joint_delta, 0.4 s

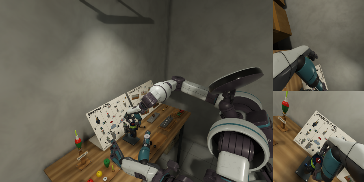R joints 132 13 -87 105 58 -90 84, 708 190 162, 4 -1 -100, 99 12 4, 21, tips 24 29 134, 25 86 135, 9 54 91. L joints 29 43 74 134 89 -75 100, 450 531 409, 68 -72 12, -72 -65 24, 119, tips 21 14 152, 30 -130 154, 6 -130 154. Torso joints 294. Base. Camera 170 866 817, 54 -73 -41, -81 -58 -3

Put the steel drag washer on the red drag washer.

R504500506498506495496497t500502499i500498500m500500502 Lt500500500i500500500m500500500 B500500500
